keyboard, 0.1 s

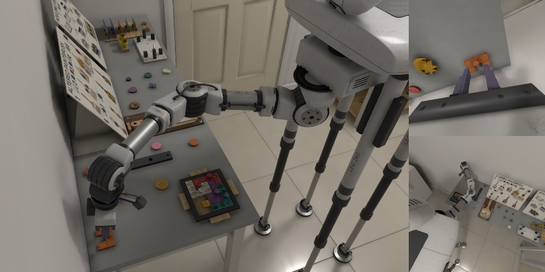R -251 849 504, -17 99 -3, 17 0 -99, 32. Base. Camera 904, 1 70 71, 100 -2 0

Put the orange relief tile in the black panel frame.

-
